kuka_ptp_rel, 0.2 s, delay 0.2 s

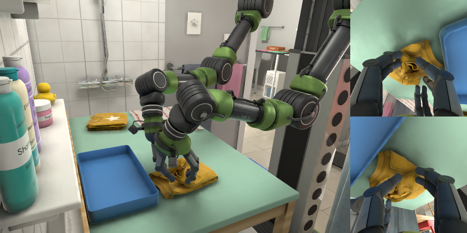R joints -23 41 55 27 -74 152, 632 84 856, -27 3 -96, -58 -80 14, 27, tips 0 -22 145, 12 22 147, -12 21 147. L joints 2 27 79 24 -85 154, 631 185 857, -25 -8 -97, 84 -51 -18, 27, tips 0 22 145, 12 -21 146, -12 -22 146. Torso joints 602. Base. Camera 895 693 1238, -41 -85 -34, -91 42 3

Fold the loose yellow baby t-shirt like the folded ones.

R: PTP_REL {A1 -0.22, A2 -2.24, A3 5.15, A4 -1.11, A5 0.76, A6 -0.33}
R: GRIP(26.7)
L: PTP_REL {A1 0.46, A2 -1.54, A3 3.51, A4 0.02, A5 1.73, A6 -1.40}
